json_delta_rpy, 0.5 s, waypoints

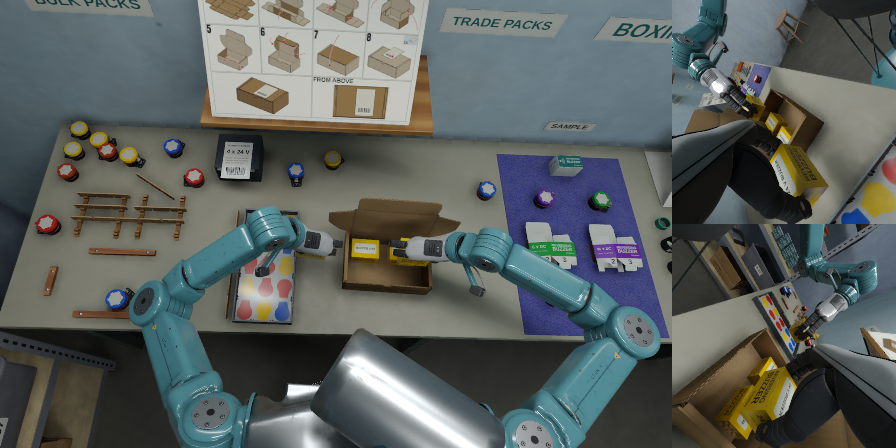R 480 -129 138, 35 1 -94, 5 100 3, 66, tips 16 5 124, 21 86 126, 4 86 125. L 481 112 136, 35 11 -93, 4 99 13, 66, tips 15 -5 124, 21 -86 125, 4 -86 125. Base. Camera 118 89 1095, 40 -3 -92, 4 -100 5

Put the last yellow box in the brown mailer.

{"right": {"position": {"x": -0.1, "y": 0.1, "z": 0.0}, "grip": 0.54, "thumb": {"thumb_x": 0.6, "thumb_y": 11.9, "thumb_z": 0.0}, "index": {"index_x": -0.2, "index_y": -7.1, "index_z": -0.1}, "middle": {"middle_x": 0.0, "middle_y": -4.3, "middle_z": -0.2}}, "left": {"position": {"x": 0.3, "y": 0.6, "z": -0.2}, "rotation": {"roll": 0.0, "pitch": 0.1, "yaw": -0.5}, "grip": 0.54, "thumb": {"thumb_x": 0.2, "thumb_y": -10.2, "thumb_z": 0.0}, "index": {"index_x": -0.7, "index_y": 7.4, "index_z": -0.1}, "middle": {"middle_x": 0.1, "middle_y": 3.9, "middle_z": -0.6}}, "base": {"forward": 4.6, "left": -73.6, "turn_left": 1.9}}
